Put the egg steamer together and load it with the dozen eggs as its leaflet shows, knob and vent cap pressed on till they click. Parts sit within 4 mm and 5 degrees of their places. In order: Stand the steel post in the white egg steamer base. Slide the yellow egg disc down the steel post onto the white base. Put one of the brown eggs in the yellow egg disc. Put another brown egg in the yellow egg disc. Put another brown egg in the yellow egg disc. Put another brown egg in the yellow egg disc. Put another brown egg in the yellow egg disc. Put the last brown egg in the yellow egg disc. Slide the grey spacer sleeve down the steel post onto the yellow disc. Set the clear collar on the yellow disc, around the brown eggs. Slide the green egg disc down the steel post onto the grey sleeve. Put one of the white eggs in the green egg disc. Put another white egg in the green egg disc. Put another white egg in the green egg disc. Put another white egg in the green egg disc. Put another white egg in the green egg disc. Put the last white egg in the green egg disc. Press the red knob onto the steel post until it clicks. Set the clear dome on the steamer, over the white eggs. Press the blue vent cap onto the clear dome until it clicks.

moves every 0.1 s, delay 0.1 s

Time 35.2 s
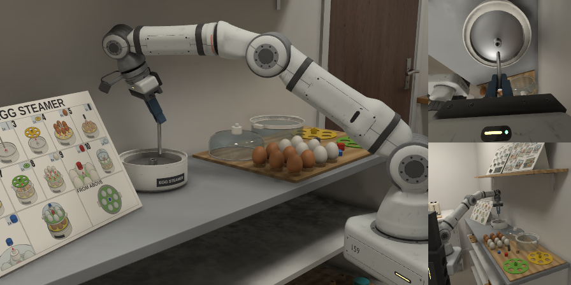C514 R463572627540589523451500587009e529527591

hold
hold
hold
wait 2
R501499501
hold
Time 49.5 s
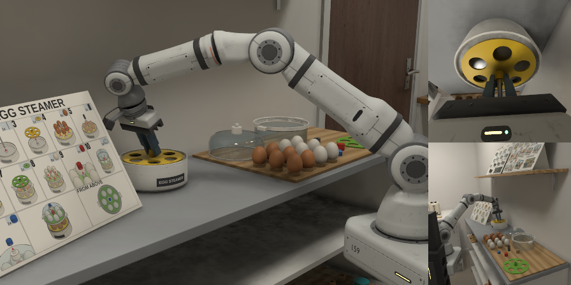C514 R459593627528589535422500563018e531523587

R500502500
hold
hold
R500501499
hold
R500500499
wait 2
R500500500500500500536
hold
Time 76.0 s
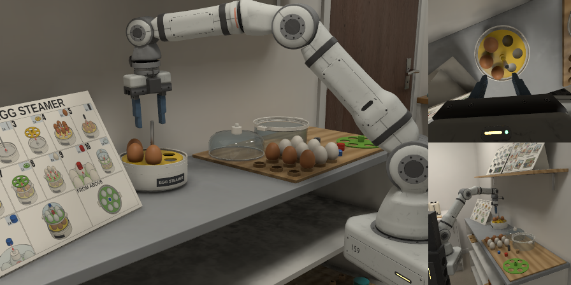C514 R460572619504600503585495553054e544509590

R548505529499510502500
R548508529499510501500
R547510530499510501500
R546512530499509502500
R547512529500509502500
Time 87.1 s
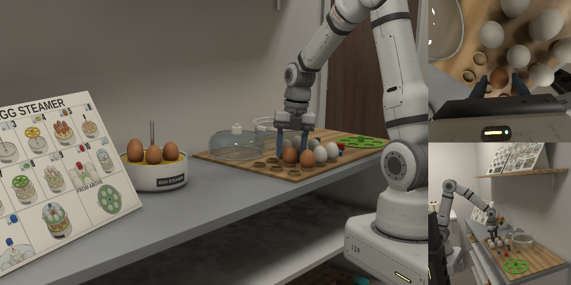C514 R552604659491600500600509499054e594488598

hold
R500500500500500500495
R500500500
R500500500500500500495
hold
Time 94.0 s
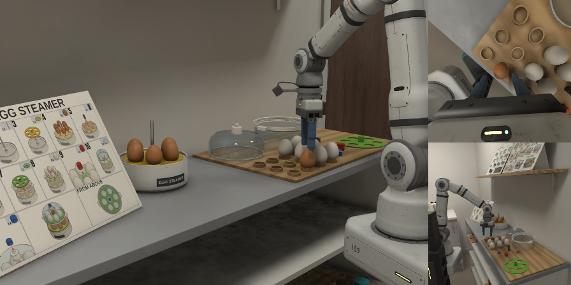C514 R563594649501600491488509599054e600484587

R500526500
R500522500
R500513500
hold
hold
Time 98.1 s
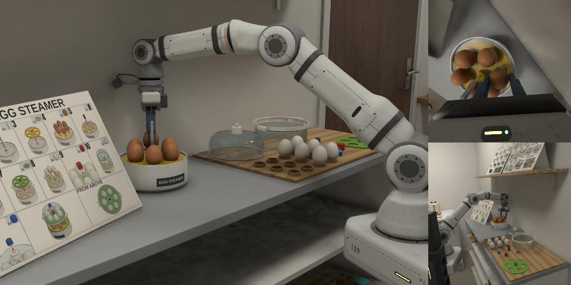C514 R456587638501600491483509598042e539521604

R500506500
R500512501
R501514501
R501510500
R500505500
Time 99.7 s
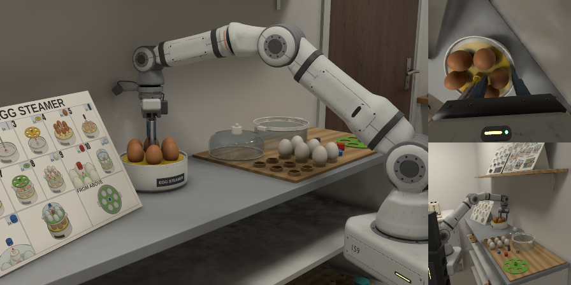C514 R456590638501600492483508598053e538521604

R511470505500498498500
R524479512501496497500
R539488519501494496500
R549496524502493495500
R551500525502493495500
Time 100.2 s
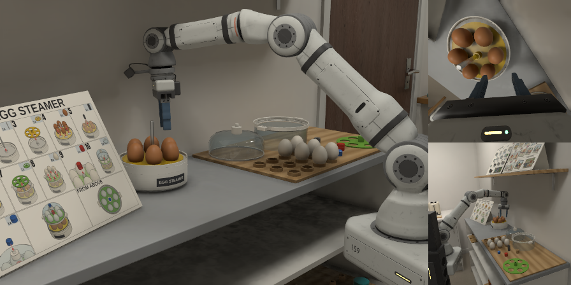C514 R468579644506600493476508597053e544515605

R551502525503493495500
R551503525503493495500
R552503525503493495500
R552503525503493495500
R551502526503493495500
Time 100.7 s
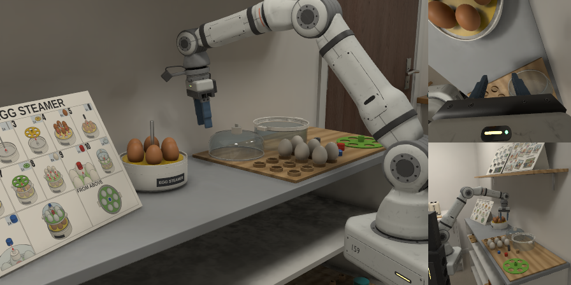C514 R494581657515599500465506594053e558504606

R551502526503493494500
R551503526503493495500
R551503525503493495500
R551502525503493495500
R550503526504493495500
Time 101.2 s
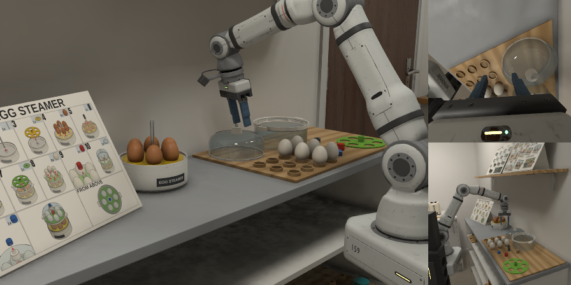C514 R521583671523597507454504589053e570498607

R551503526504493496500
R551502526504493496500
R551502526504494496500
R550503526504494495500
R550503526504493496500
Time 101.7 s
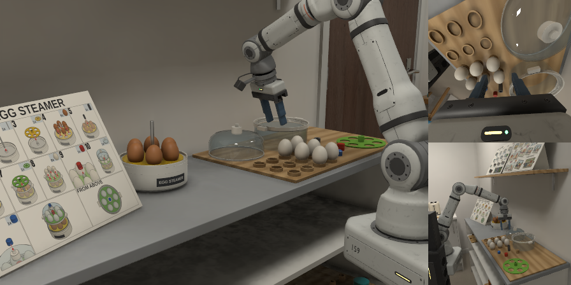C514 R547584685528595517444502583053e581494607

R550503526504493496500
R551503526505493496500
R550505527505493496500
R542509526505493496500
R530517523504494497500
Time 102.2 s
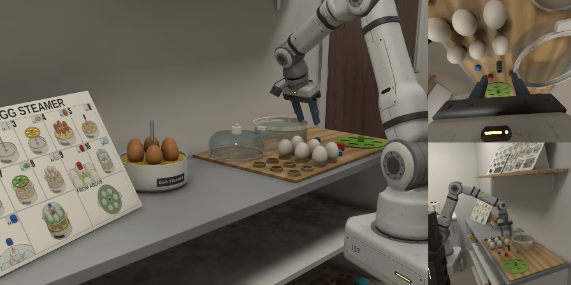C514 R573587699531591527434500575053e590492608

R516524516503496498500
R507528508
R501522502
R499511499
R499504499
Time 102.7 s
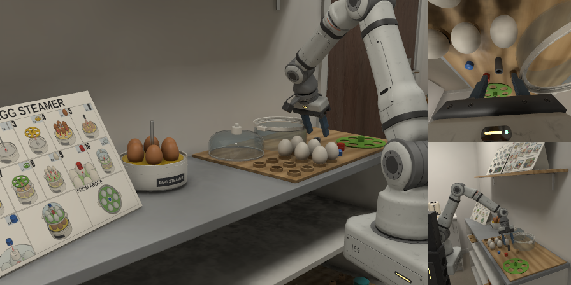C514 R579597705532589532430499572053e591495614

hold
hold
R499503499499499499483
hold
hold
R500503499
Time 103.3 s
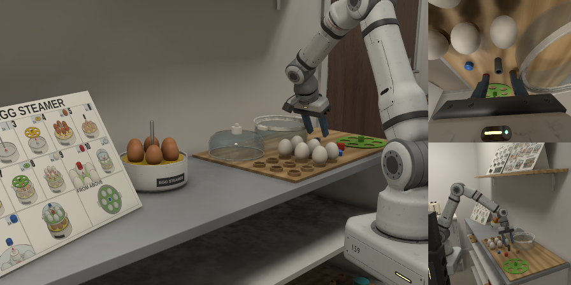C514 R579597705531589533430498571044e591495614

hold
hold
R500507500
R500515500499500499500
R500522499
R499521501
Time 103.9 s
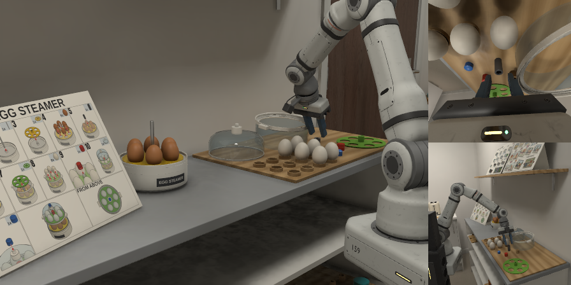C514 R579599704531589533430499571036e591495615

R500512499
R500505500
hold
hold
hold
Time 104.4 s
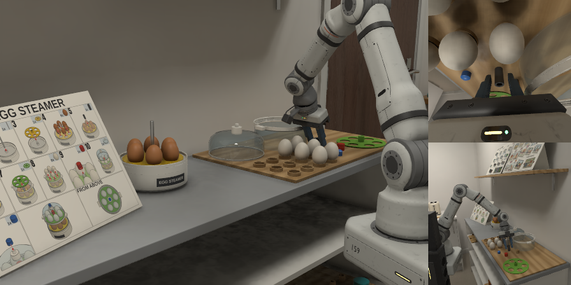C514 R579606705532589532430500571036e589497618

R500500500500500500464
hold
hold
hold
hold
hold
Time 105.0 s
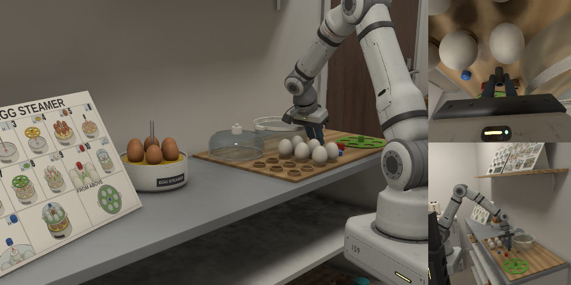C514 R579605705532589532430500571019e589497618

R498493499
R496480497
R487469492
R475464484
R463466478
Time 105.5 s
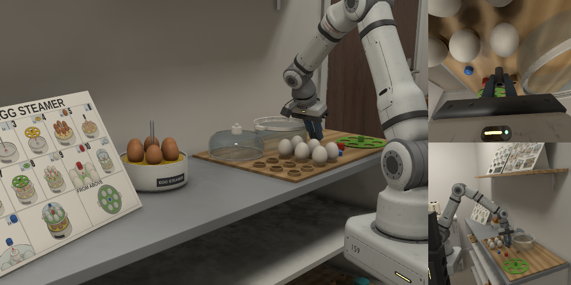C514 R576598703532589532430499571019e590495614

R457472474
R455479471
R453484470
R452486469
R452488469
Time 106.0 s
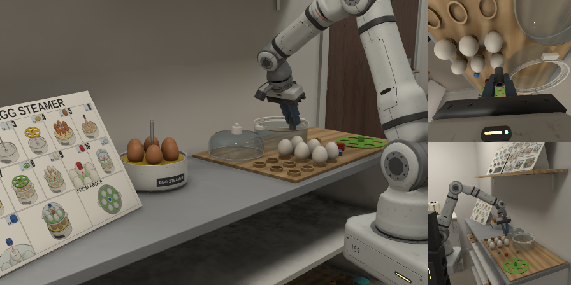C514 R555585689532589532430499571019e585491604

R452489469
R452489469
R451489469
R452489469
R452489469
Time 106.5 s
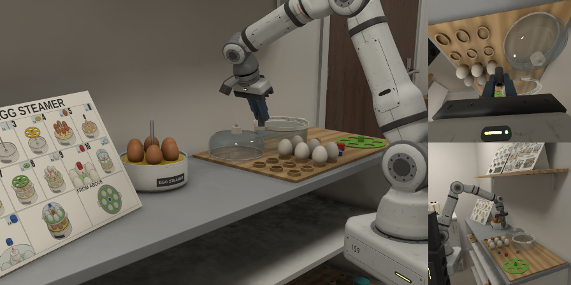C514 R530579673532589532430500571019e577492598

R452489469
R452489469
R452489469
R452489469
R452489469
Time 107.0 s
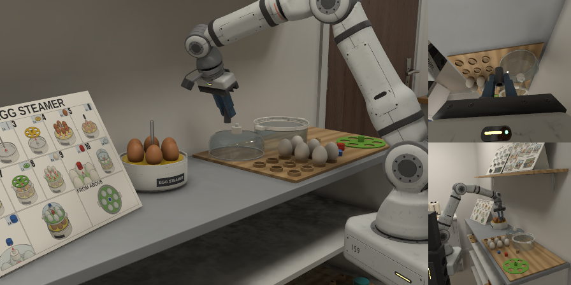C514 R506573656532589532430500571019e565496595

R452490469
R452490469
R452490469
R452490469
R452491469
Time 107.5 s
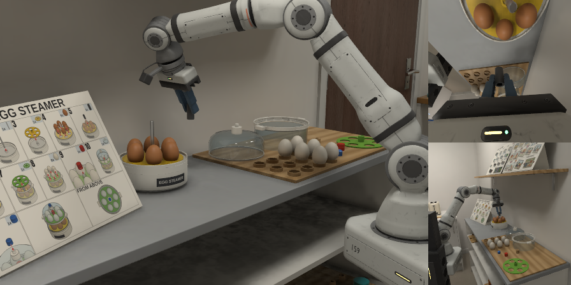C514 R481567640532589532430500571019e549506591

R452493469
R456495472
R464498477
R477500485
R490501494
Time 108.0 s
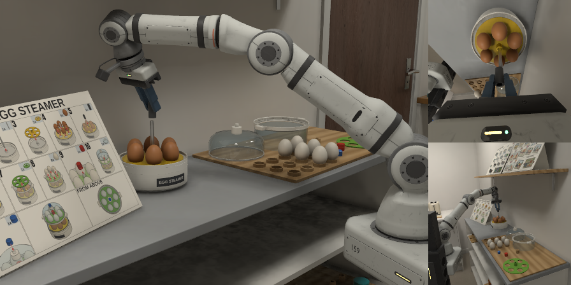C514 R458563624532589532430500571019e529526587

hold
hold
hold
R507500508
R513501514
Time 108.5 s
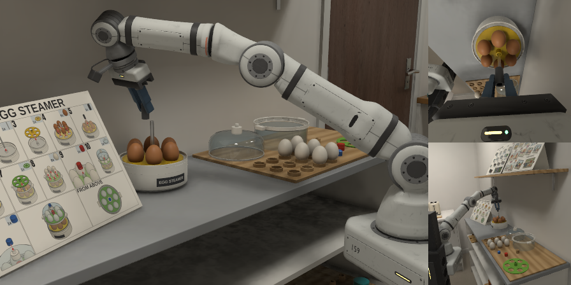C514 R455564623532589532430500571019e526530587

R512502512
R505504505
R500507500500500499500
R500508500
R500513500
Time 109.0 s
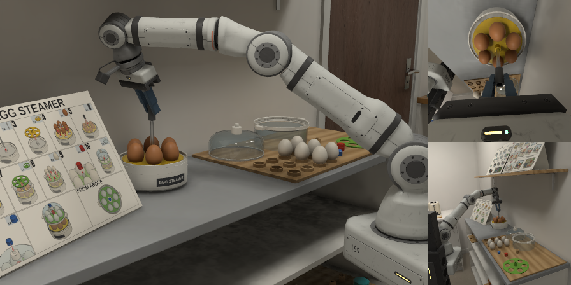C514 R459566627532589532430500571019e530525588

R500519499
R500526500
R500530500
R500530500
R500527500
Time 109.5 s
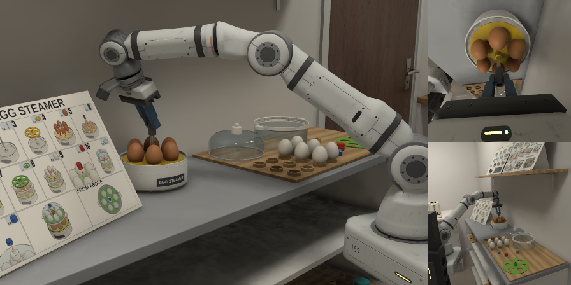C514 R459577627533589532430500571019e530524588

R500520500
R500512500
R500505500
hold
hold
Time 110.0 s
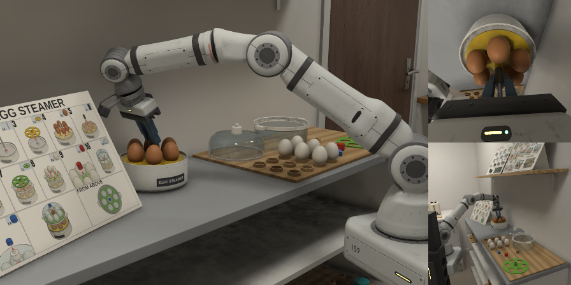C514 R459585627532589532430500571019e530525588

R500502500500500500525
hold
hold
hold
hold
hold
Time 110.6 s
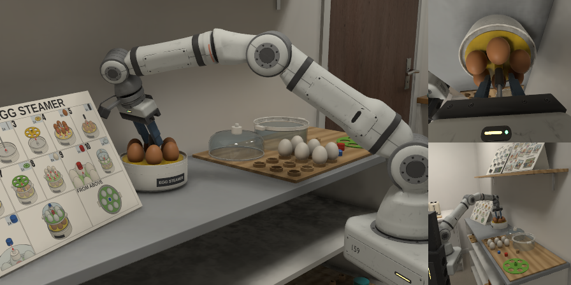C514 R459586627532589532430500571044e530525588

R501493500
R501482501
R508477507499504501500
R519482518498510502500
R530490529497514503500
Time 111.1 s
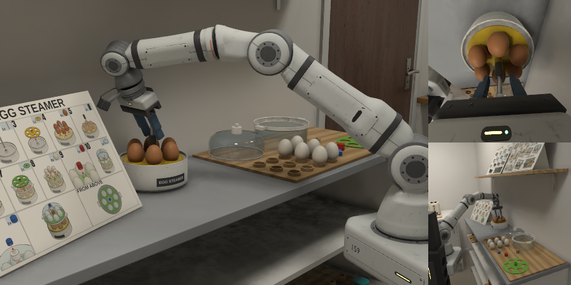C514 R460580627532589531431500573044e531523589

R536497536497516504500
R539502539497516505500
R540504540497516505500
R540504539498516504500
R540504539498516504500
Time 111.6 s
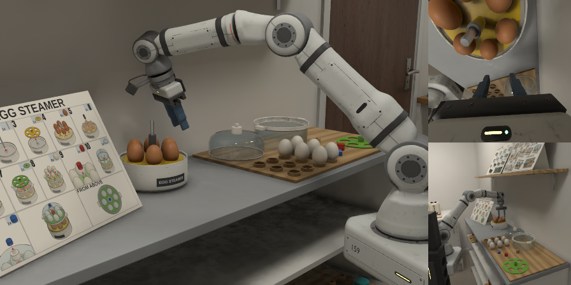C514 R478579646532593517453500588044e543513599

R540504539498515504500
R540504540499515504500
R539504540499515504500
R539504540499516505500
R540504540500516505500
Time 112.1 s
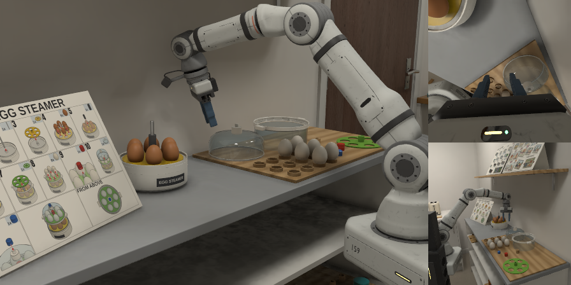C514 R498581666528596506479500598044e555508610

R540504540500515505500
R538504540500515504500
R539504541500515504500
R539505541501516505500
R539504540502516505500
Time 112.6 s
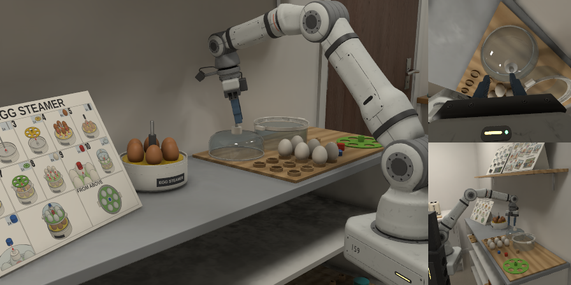C514 R518584687520598498507501600044e566508621

R539504540501515504500
R539505541501515504500
R539505542502515504500
R539504541503515504500
R538504541503515504500
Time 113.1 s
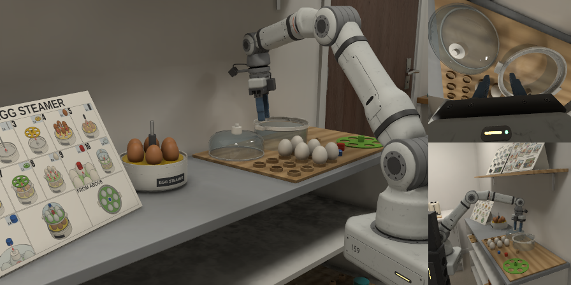C514 R538586709511599495535501594044e576512632

R539505541502516504500
R539505541502516504500
R539505541503515504500
R535504538504513503500
R529503531503510502500
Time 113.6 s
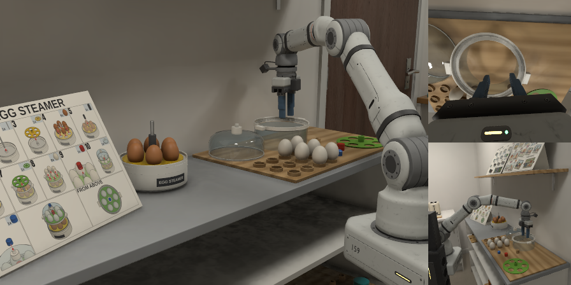C514 R558588731502600497559501580044e585520645

R519502520502506501500
R509501509
hold
R499499499500500500500
hold
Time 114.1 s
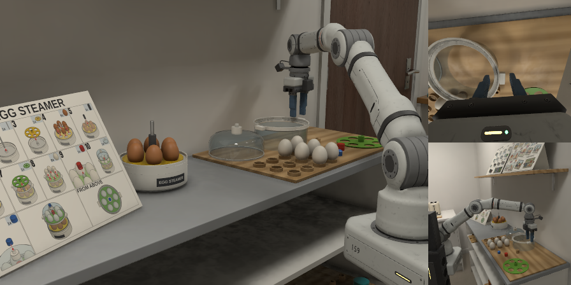C514 R567589740500600500567500574044e590526651

hold
hold
R499508501
R499516501500499500500
R500519500
R500515500
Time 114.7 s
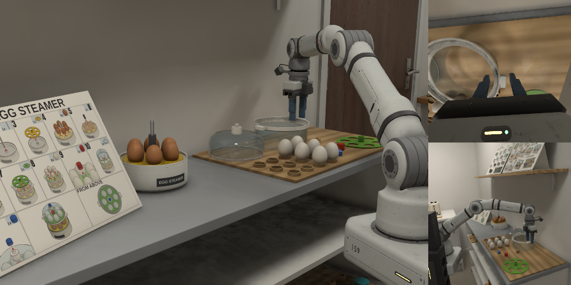C514 R566594740500600500567500575044e589527651

R500509500
hold
hold
hold
R500500500500500500460
R500500500500500500460
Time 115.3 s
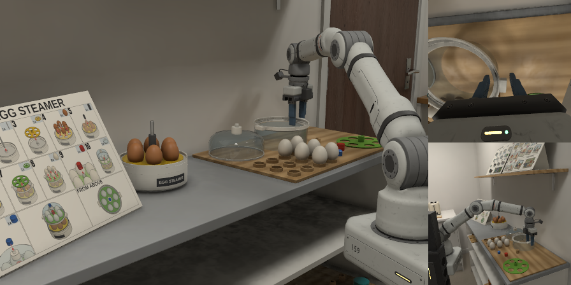C514 R566597740500600500566500575044e589527651

R500500500500500500460
R500500500500500500464
hold
hold
R499492499
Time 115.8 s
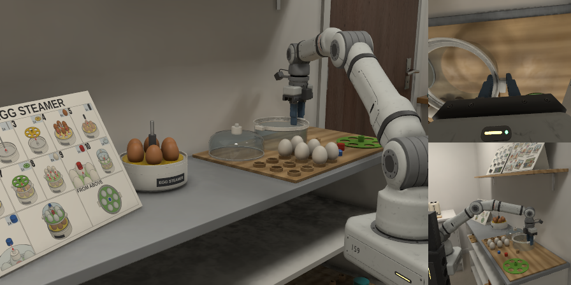C514 R566597740500600500567500575028e589528651

R498479498
R494464493
R487455486500501501500
R479455477
R472461470499502500500
